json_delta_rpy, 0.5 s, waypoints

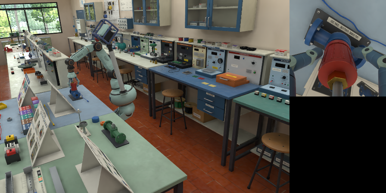R 399 235 991, 0 0 -100, -37 93 0, 61, tips 0 -39 147, 33 19 147, -33 19 147. Base. Camera 17 2607 1723, -14 -92 -37, -98 17 -5

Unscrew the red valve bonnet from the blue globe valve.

{"arm": {"position": {"x": -0.1, "y": -0.1, "z": 0.1}, "rotation": {"roll": -0.4, "pitch": 0.0, "yaw": -63.8}, "thumb": {"thumb_x": 0.0, "thumb_y": -0.1, "thumb_z": 0.0}, "index": {"index_x": -0.1, "index_y": -0.1, "index_z": 0.0}, "middle": {"middle_x": 0.5, "middle_y": 0.0, "middle_z": 0.1}}}
